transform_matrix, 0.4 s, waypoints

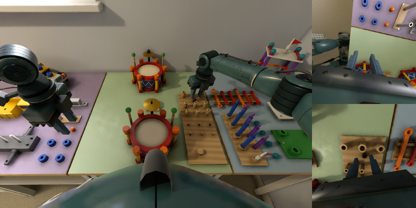R 617 -205 50, 7 2 -100, 26 -96 0, 32. L 345 269 189, 0 0 -100, 100 -2 0, 36. Base. Head 0 48. Camera 108 0 546, 67 0 -74, 0 -100 0
right matrix: 0.962 0.263 0.070 0.617 0.263 -0.965 0.016 -0.205 0.072 0.003 -0.997 0.050; gripper: 0.032
left matrix: 0.018 1.000 0.002 0.345 1.000 -0.018 -0.001 0.269 -0.001 0.002 -1.000 0.189; gripper: 0.036
base: 0.000 0.000 0.000
head: 0.000 0.838

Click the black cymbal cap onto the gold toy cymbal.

right matrix: 0.962 0.265 0.071 0.619 0.265 -0.964 0.015 -0.206 0.073 0.004 -0.997 0.017
